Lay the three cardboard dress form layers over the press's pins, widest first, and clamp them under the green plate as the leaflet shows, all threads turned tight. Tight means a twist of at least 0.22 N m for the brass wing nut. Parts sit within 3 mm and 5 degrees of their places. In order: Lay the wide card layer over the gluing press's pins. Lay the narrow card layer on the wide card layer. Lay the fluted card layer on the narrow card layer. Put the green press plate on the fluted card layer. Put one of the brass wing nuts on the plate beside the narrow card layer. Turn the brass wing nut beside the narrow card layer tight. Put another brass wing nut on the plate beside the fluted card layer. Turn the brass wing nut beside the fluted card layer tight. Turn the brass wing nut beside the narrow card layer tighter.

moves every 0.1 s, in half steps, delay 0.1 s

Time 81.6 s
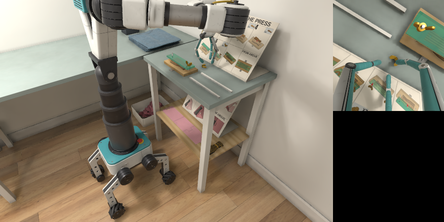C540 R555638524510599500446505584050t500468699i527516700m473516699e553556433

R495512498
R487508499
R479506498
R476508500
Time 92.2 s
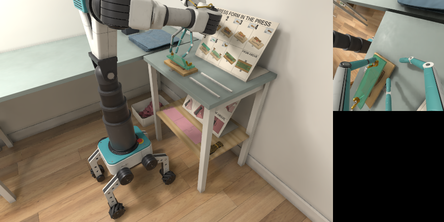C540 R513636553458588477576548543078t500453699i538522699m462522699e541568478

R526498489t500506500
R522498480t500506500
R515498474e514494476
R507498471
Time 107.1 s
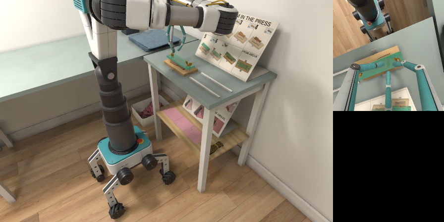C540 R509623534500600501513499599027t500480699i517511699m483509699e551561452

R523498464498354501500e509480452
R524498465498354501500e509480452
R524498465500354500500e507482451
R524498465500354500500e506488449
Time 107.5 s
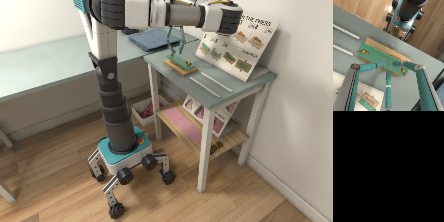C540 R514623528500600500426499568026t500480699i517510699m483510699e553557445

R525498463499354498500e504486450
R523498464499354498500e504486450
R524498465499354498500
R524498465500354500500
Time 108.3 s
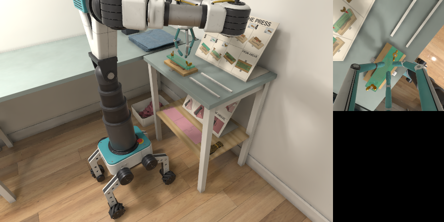C540 R523624515500600500442500418026t500480699i517510699m483510699e553554429

R517512473500376500500e496494462
R512512482499402498500e498496470
R505508491499440498500
hold
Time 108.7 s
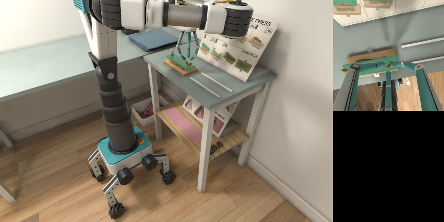C540 R526626511500600500499500400026t500480699i517510699m483510699e553553424

R499500498500490500500
hold
hold
R496510502500504500500
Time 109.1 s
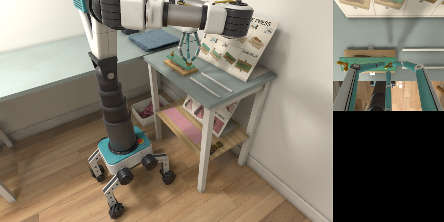C540 R526626511500600500504500400026t500480699i517510699m483510699e553553424

R497524503500506500500
R496530502500508500500
R498524501500512500500
R500514500502544499500
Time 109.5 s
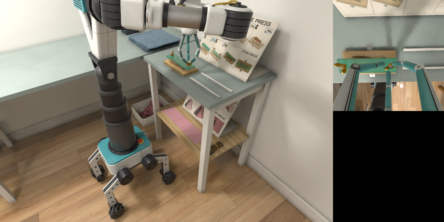C540 R526630511500600500500500400026t500480699i517510699m483510699e553556424

R504506500502580499500
R505500498500606500500
R507498497500618500500
R504498494500620500500e497506488
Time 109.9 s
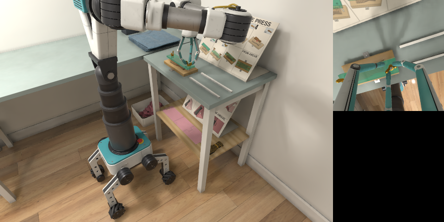C540 R527631511500600500449500414028t500480699i518506699m482512700e552558423

R503498492500622500500i499504500
R501498493500622500500i498505500m501496499
R500498491498624501500i498507500
R499498492498624501500i498508501m502495500
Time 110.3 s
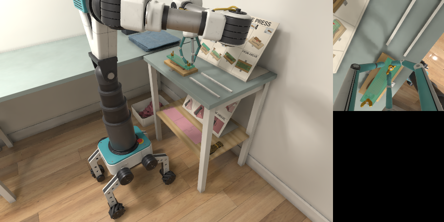C540 R528631510500600501409500459027t500480699i518506699m482513700e552560421

R498498490498624501500m502495500
R496498491499622498500i498509501m502494499e497506488
R494498492499622498500m502494499e498504486
R492498492500624500500i497509500
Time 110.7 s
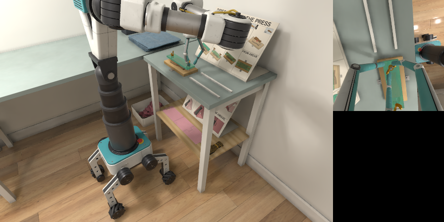C540 R528631508500600500407500537028t500480699i518507699m482512700e551561420

R490498493500624500500i497509500m503493498
R489498494500624500500i497510500
R489498496500624500500m503492498
R488498499500624500500i497511500
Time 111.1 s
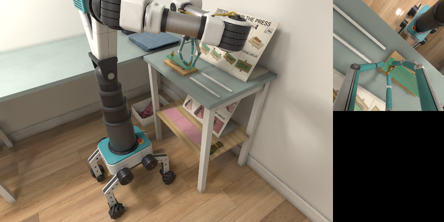C540 R527632507500600500447500585028t500480699i517507699m481512700e551563418

R489498500500620500500m504491498
R490498502498598501500i497512501m504490498e499506498
R493496503500572500500i497513501m505489498
R495498502500554500500i496514501m505488498
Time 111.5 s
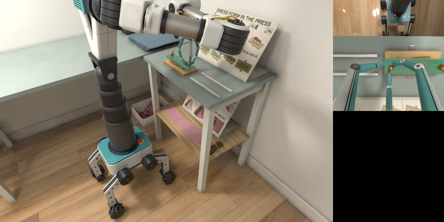C540 R525632507500600500507500600028t500480699i518506699m482514700e550565419

R496498502500546500500i496515500m505487497
R498498501500490500500i496517501m505485497
Ri496519501m505483497
Ri496520500m505482496
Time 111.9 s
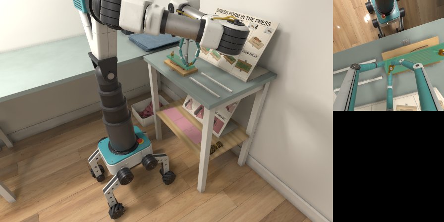C540 R525631507500600501520499598028t500480699i518505699m482515700e550565419

Ri496520500m506482496
Ri496520500
R501498502500492500500m507482495
R503498503498470501500i496521500m507481495
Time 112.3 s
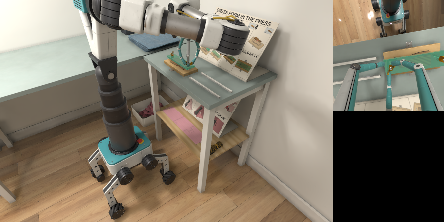C540 R525631507500600501512499599028t500480699i517507699m481513700e550565419

R505490502498458501500i496521500m508481495
R503466503497466499500i496521500m508481495
R503436503499482498500t500495500i501523500m503485496
R500398504t500489500i506524499m497488496
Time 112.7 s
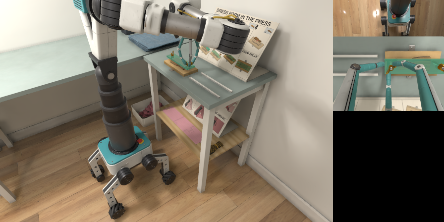C540 R526628506500600499492501600031t500479699i521513700m481507699e551563420

R499378503t500484500i511527498m491496497
R496376502i512497500m486516503
R496392500i506488500m490518503e507438506
R496428500i502484500m495514502
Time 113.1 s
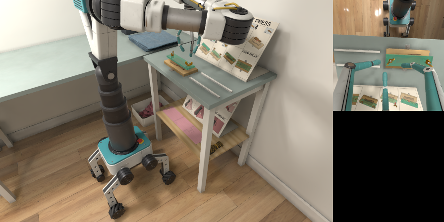C540 R526610507501600500491500600060t500464699i531532699m472508698e553553421

Ri501490500m498506501
hold
hold
hold
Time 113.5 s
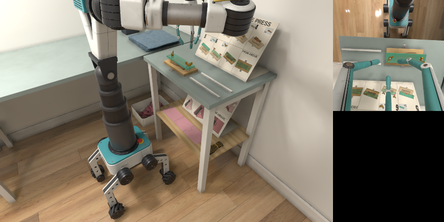C540 R526604507500600500492500600060t500463699i532518699m469518700e553550422

hold
hold
hold
hold
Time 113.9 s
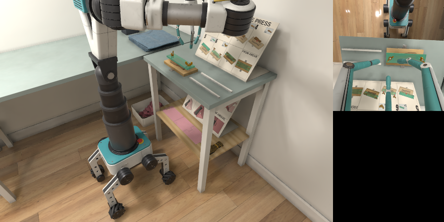C540 R526604507500600500492500600060t500463699i532518699m469518700e553550422

hold
hold
hold
hold
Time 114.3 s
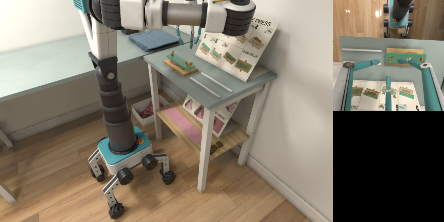C540 R526604507500600500492500600060t500463699i532518699m469518700e553550422

done
